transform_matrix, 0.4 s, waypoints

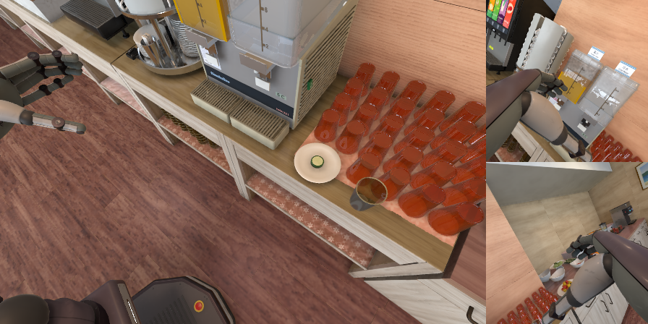R 406 -298 511, 85 44 -28, 52 -77 37, 114, tips 15 -24 137, 21 109 141, 4 109 141, -13 110 136, -28 111 118. L 478 334 485, 91 -25 -33, -33 -92 -21, 114, tips 15 24 137, 21 -109 141, 4 -109 141, -13 -110 136, -28 -111 118. Camera 568 -71 735, 18 44 -88, 81 -58 -12
right matrix: 0.059 0.517 0.854 0.406 0.460 -0.773 0.436 -0.298 0.886 0.367 -0.284 0.511; gripper: 0.114; thumb: 0.015 -0.024 0.137; index: 0.021 0.109 0.141; middle: 0.004 0.109 0.141; ring: -0.013 0.110 0.136; little: -0.028 0.111 0.118
left matrix: 0.254 -0.334 0.908 0.478 -0.300 -0.920 -0.254 0.334 0.919 -0.208 -0.334 0.485; gripper: 0.114; thumb: 0.015 0.024 0.137; index: 0.021 -0.109 0.141; middle: 0.004 -0.109 0.141; ring: -0.013 -0.110 0.136; little: -0.028 -0.111 0.118

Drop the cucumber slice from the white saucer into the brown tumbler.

right matrix: 0.060 0.517 0.854 0.407 0.459 -0.774 0.436 -0.298 0.886 0.366 -0.284 0.538
left matrix: 0.254 -0.333 0.908 0.478 -0.301 -0.919 -0.253 0.334 0.919 -0.209 -0.334 0.512
